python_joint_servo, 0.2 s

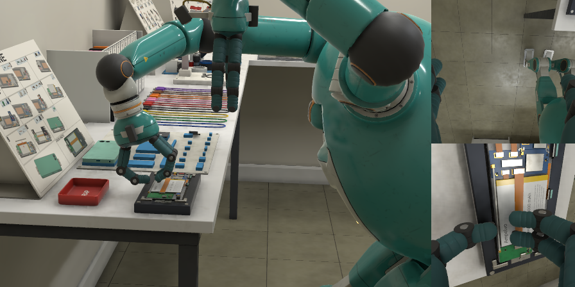R joints 129 15 -96 54 -55 87 61, 483 109 795, -32 -2 -95, -95 -1 32, 12, tips 0 -15 129, 12 14 131, -12 14 130. L joints 133 117 -64 122 -55 115 -47, 321 382 1038, 0 0 -100, 0 -100 0, 126, tips 0 75 145, 12 -74 147, -12 -74 147. Torso joints 338. Base. Camera 249 1468 1251, 8 -96 -26, -100 -9 2
right.servo_j([2.260, 0.266, -1.675, 0.946, -0.962, 1.525, 1.063])
right.gripper.move(0.012)
right.move_thumb(0.000, -0.015, 0.129)
right.move_index(0.012, 0.014, 0.131)
right.move_middle(-0.012, 0.014, 0.130)
left.servo_j([2.317, 2.050, -1.109, 2.126, -0.965, 2.003, -0.823])
left.gripper.move(0.126)
left.move_thumb(0.000, 0.075, 0.145)
left.move_index(0.012, -0.074, 0.147)
left.move_middle(-0.012, -0.074, 0.147)
torso.move(0.338)
base.move(0.000, 0.000, 0.000)

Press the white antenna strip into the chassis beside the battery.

right.servo_j([2.301, 0.233, -1.684, 1.008, -1.010, 1.438, 1.146])
right.move_thumb(0.000, -0.014, 0.129)
